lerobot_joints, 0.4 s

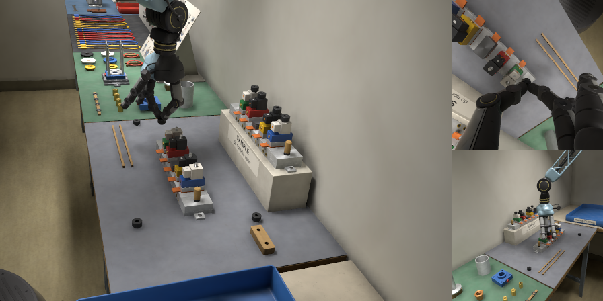R joints 52 39 40 112 -33 43 -104, 624 -209 146, -1 3 -100, -36 93 4, 0, tips 0 -13 176, 30 106 171, 0 10 179, -30 99 175. Torso joints 530. Camera -73 -1199 681, 62 63 -47, 74 -66 9
{"j1.pos": 52.2, "j2.pos": 38.7, "j3.pos": 40.1, "j4.pos": 111.9, "j5.pos": -33.4, "j6.pos": 43.1, "j7.pos": -103.7, "grip.pos": 0, "thumb_x.pos": 0.0, "thumb_y.pos": -12.5, "thumb_z.pos": 175.6, "index_x.pos": 30.3, "index_y.pos": 106.3, "index_z.pos": 171.4, "middle_x.pos": 0.0, "middle_y.pos": 9.9, "middle_z.pos": 178.6, "ring_x.pos": -30.3, "ring_y.pos": 99.1, "ring_z.pos": 175.1, "t1.pos": 529.5}

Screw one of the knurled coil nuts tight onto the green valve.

{"j1.pos": 58.8, "j2.pos": 44.0, "j3.pos": 49.3, "j4.pos": 107.0, "j5.pos": -41.7, "j6.pos": 51.1, "j7.pos": -141.3, "grip.pos": 0, "thumb_x.pos": 0.0, "thumb_y.pos": 4.9, "thumb_z.pos": 166.3, "index_x.pos": 30.3, "index_y.pos": 108.6, "index_z.pos": 169.8, "middle_x.pos": 0.0, "middle_y.pos": -19.7, "middle_z.pos": 161.9, "ring_x.pos": -30.3, "ring_y.pos": 99.0, "ring_z.pos": 175.2, "t1.pos": 529.5}
